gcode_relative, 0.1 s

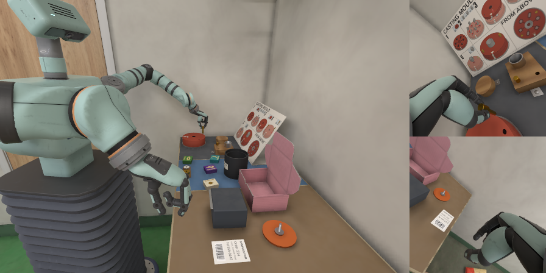R 476 -326 264, 0 0 -100, 100 1 0, 11, tips 12 23 104, 13 56 105, 5 37 62. L 428 538 135, 1 0 -100, -79 -62 -1, 3, tips 13 -27 104, 13 -48 105, 5 -38 53. Base. Camera 565 -588 509, -10 93 -36, 99 11 0

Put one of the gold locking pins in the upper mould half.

T1 G91 G1 X0.0 Y0.0 Z0.0 A0.0 B0.0 C0.0 S11.4
T2 G91 G1 X-18.0 Y15.6 Z-0.2 A0.1 B0.1 C2.7 S0.0
